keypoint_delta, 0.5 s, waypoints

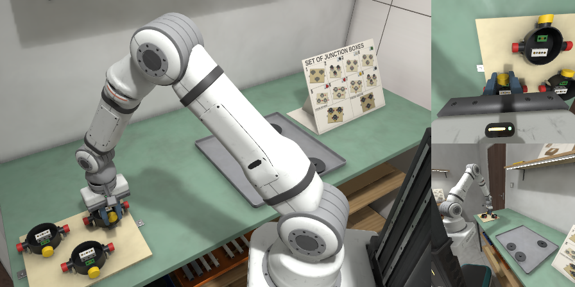R -283 746 650, 0 100 1, -83 1 -56, 25. Base. Camera 824, 0 60 80, 100 0 0

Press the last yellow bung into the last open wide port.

R498543498478500484518500514 B500500500
